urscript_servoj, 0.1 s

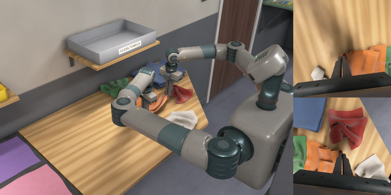R joints 93 38 -95 88 -90 85 -47, 688 -246 67, 5 1 -100, -99 -12 -5, 4. L joints 88 9 -92 76 86 -86 -28, 677 -30 38, 6 -1 -100, 99 -10 6, 4. Torso joints 612. Base. Camera -207 891 1015, 57 -60 -56, -73 -69 0
servoj([1.6279, 0.6715, -1.6602, 1.5371, -1.5646, 1.4774, -0.8229]) # right
rq_move(247) # right
servoj([1.5424, 0.1523, -1.6015, 1.3342, 1.4943, -1.4974, -0.4840]) # left
rq_move(247) # left
set_torso([0.612])
set_base([0.000, 0.000, 0.0000])

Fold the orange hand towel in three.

servoj([1.6725, 0.6754, -1.6441, 1.5503, -1.5424, 1.5218, -0.7524]) # right
rq_move(255) # right
servoj([1.6043, 0.1458, -1.5636, 1.3191, 1.5379, -1.5646, -0.4349]) # left
rq_move(255) # left
set_base([0.000, 0.000, 0.0003])
